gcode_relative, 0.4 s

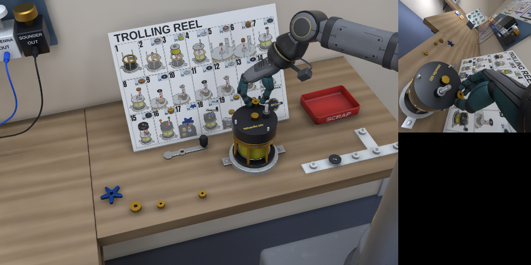R 534 74 964, 1 -2 -100, 31 95 -2, 17, tips 13 25 104, 21 54 105, 5 54 105. Base. Camera -220 350 1658, 70 -13 -70, -23 -97 -6

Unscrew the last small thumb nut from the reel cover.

G91 G1 X-2.0 Y0.6 Z-2.1 A-0.4 B0.1 C-44.6 S20.9
M100 (index) -1.0 0.8 0.0
M100 (middle) 0.0 1.5 0.0
